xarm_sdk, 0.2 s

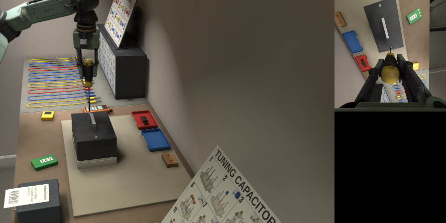R 610 121 292, 2 5 -100, -97 25 -1, 32. Base. Camera 473 -1078 750, 31 84 -45, 95 -31 7
arm.set_servo_cartesian([609.6, 121.2, 291.9, -179.5, 2.9, -104.5])
arm.set_gripper_position(224)
base.move(0.0, 0.0, 0.0)

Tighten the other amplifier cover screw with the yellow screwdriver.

arm.set_servo_cartesian([609.6, 121.2, 284.9, -179.5, 2.9, -100.5])
arm.set_gripper_position(161)
base.move(0.1, 0.0, 0.0)
